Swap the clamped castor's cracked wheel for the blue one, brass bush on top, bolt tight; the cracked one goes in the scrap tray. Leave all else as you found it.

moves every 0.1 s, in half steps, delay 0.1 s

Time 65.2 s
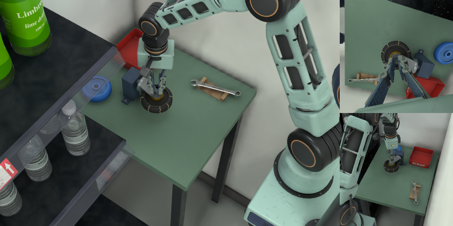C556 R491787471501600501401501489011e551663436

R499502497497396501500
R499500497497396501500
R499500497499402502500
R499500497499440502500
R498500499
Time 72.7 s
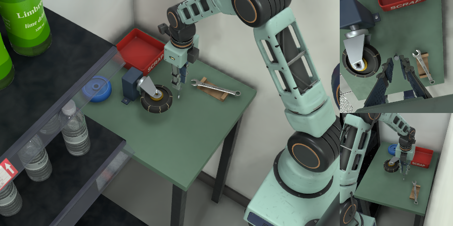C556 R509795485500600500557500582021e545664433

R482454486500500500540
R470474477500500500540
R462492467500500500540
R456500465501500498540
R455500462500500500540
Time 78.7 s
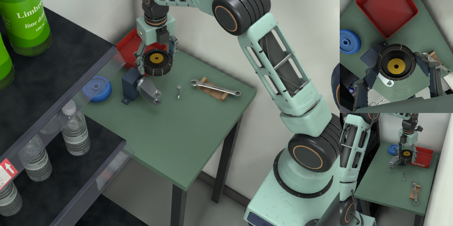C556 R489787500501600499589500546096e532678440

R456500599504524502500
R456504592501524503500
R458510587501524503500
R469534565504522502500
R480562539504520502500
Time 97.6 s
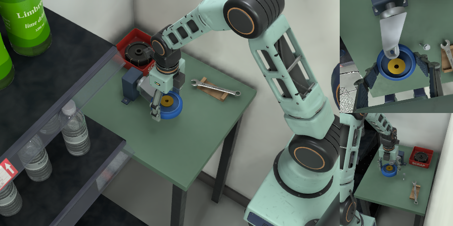C556 R499801466500600500556500583095e539664426

R497496503
R497496501
R497496501
R497498503
R497498503
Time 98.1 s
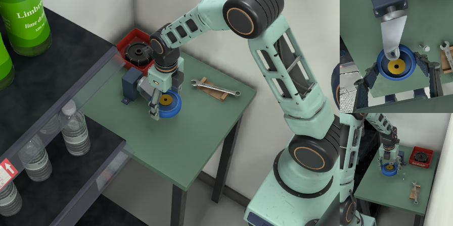C556 R498800466500600500556500583095e539664426

R497498503
R494498504
R494498504
R494498504
R491500505
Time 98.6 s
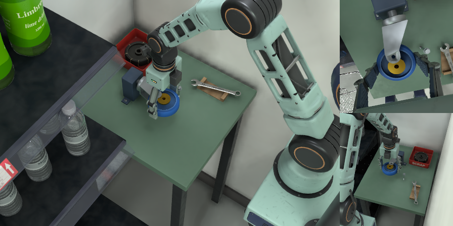C556 R497800467500600500556500583095e538665426

R491500507
R491498507
R491498505
R491498505
R491500505
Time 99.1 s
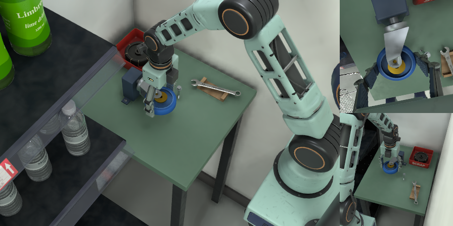C556 R494800469500600500556500583095e537666427

R493500508
R493500508
R491498507
R491500505
R495500502
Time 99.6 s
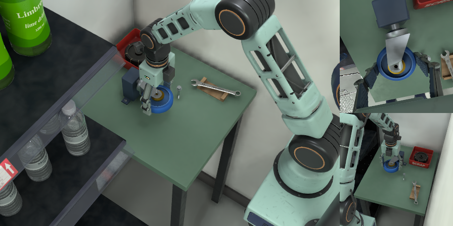C556 R492801471500600500556500583095e536668428

hold
hold
R500500500500500500518
hold
hold
hold
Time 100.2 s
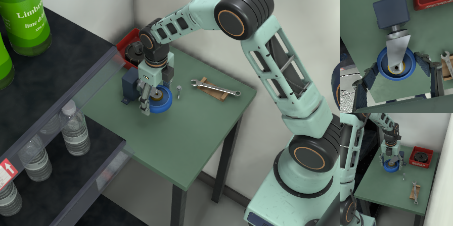C556 R491801471500600500556500583111e535668428

hold
hold
R500486500
R500464500
R500446500
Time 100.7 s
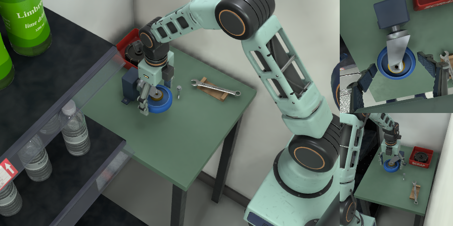C556 R491797471500600500556500583113e537666427

R502444501
R511458509500500500460
R528480522500500500460
R542496534500500500460
R548500541500500500460
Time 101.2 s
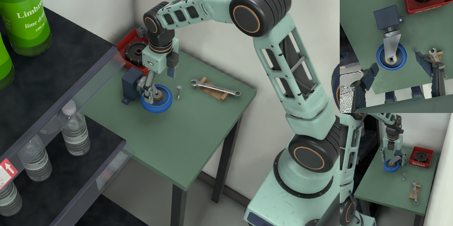C556 R497788475500600500556500583092e543662426

R552500543500502500460e513500516
R552502543500502500460
R544512535500500500464
R528526522
R513534512
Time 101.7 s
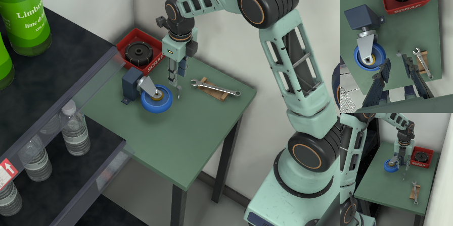C556 R509791485499600500557500582028e546663431

R505536504501500498500
R502526501
R500512500
hold
hold
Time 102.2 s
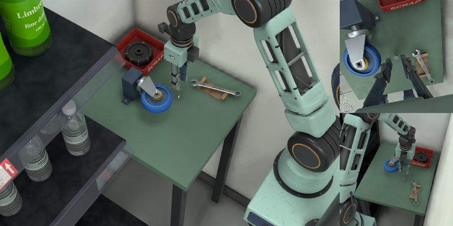C556 R509796486500600500557500582028e544665434

R500508500
R500518500
R500522500
R500518500
R500516500
R500514500
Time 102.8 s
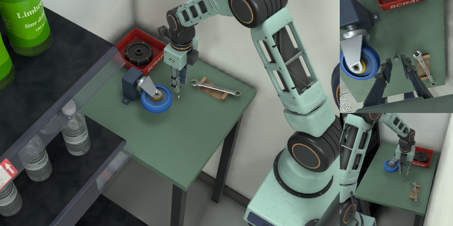C556 R509801486500600500557500582028e542667436

R500508500
hold
R500500500500500500472
hold
hold
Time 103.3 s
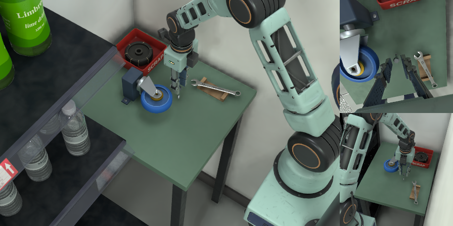C556 R509802486500600500557500582024e542668436

hold
hold
hold
hold
hold
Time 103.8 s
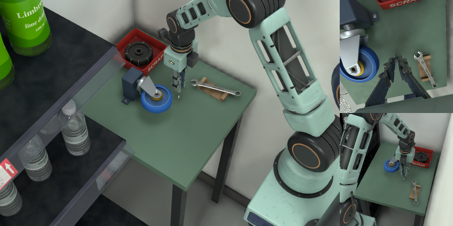C556 R509802486500600500557500582011e542668436

hold
hold
R500476500
R500448500
R501422498
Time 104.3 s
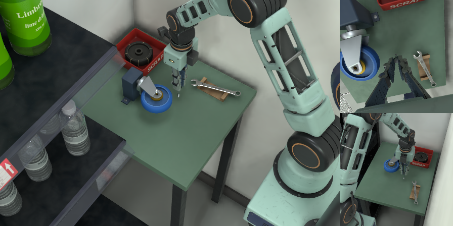C556 R509797486500600501557500582011e544665434

R500410500
R493406495
R482418486
R459444468
R440476452
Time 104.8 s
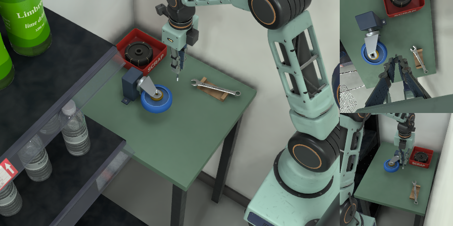C556 R505775482500600500557500582011e550658424

R432494444
R439502449
R459508464
R478512480
R492508493
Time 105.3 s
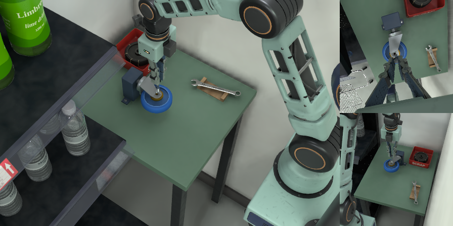C556 R492776471501600500557499582011e545658420

R498502499
hold
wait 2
R500504500
R500508500
R500510500
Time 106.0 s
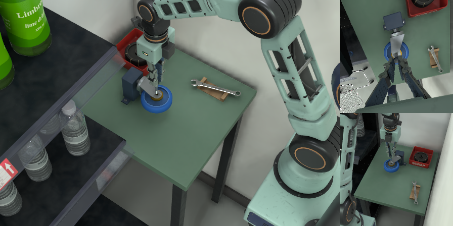C556 R491776471500600500557500582011e545659421

R500510500
R500510500
R500510500
R500510500
R500512500
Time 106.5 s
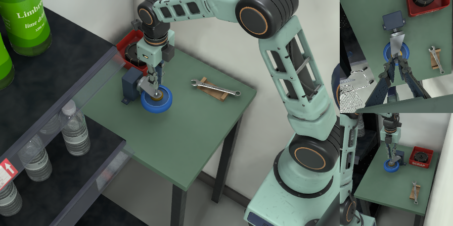C556 R491779471500600500557500582011e544660421

R500512500
R500512500
R500510500
R500510500
R500510500
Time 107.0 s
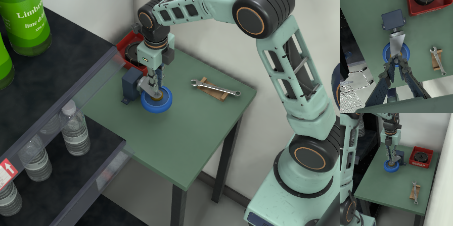C556 R491782471500600500557500582011e543661422

R500510500
R498510499
R498510499
R501510498
R500512500
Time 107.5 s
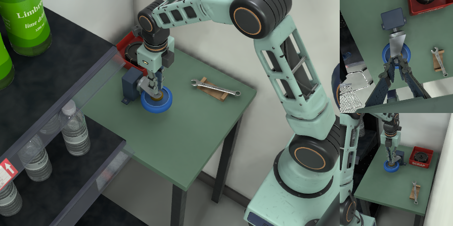C556 R491785471500600500557500582011e542662423

R500512500
R500510500
R500510500
R500510500
R500500500
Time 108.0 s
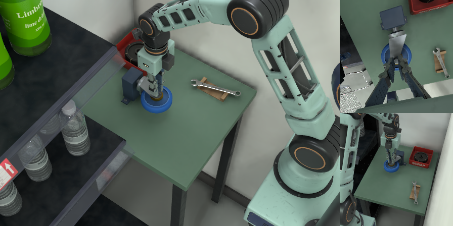C556 R492788471500600500557500582011e541663424

hold
hold
hold
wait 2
R498500499500542500500
R498500499500586500500
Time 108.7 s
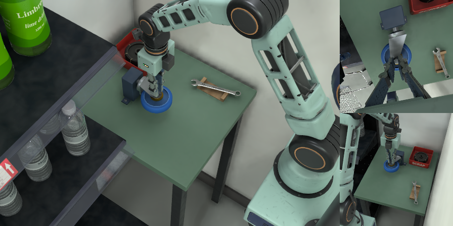C556 R492788471500600500560500580011e540663423

R498500499500602500500
R498500499500604500500
R498500499500604500500
R498500499500604500500
R498500499500604500500
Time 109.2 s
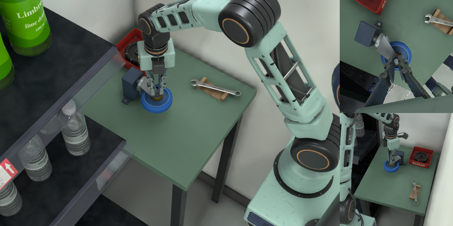C556 R492788471500600500600500496011e535664418

R498500499502604501500
R498500499502604501500
R498500499500604500500
R498500499501604498500
R498500499503604499500
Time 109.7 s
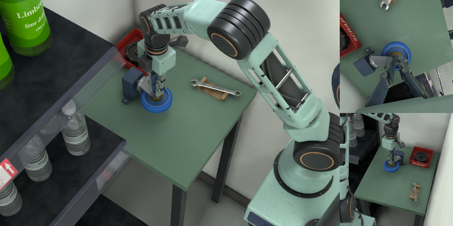C556 R492788471500600499552499415011e529666411

R498500499503602499500
R498500499500604500500
R498500499502604501500
R498500499503596499500
R498500499501560498500
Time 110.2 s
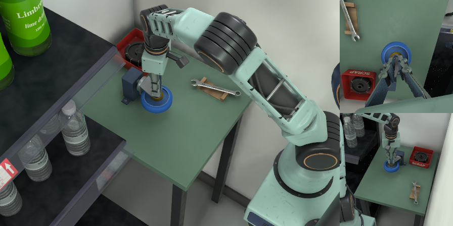C556 R492788471500600500459500409011e523670405

hold
hold
hold
R498500499500500500510
R498500499500500500509
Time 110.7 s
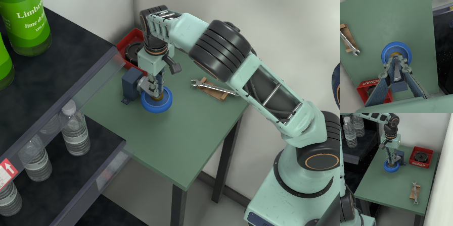C556 R491788471500600499443500418012e522671404

hold
hold
R501500503500474500500
R501500503500430500500
R502500501500398500500
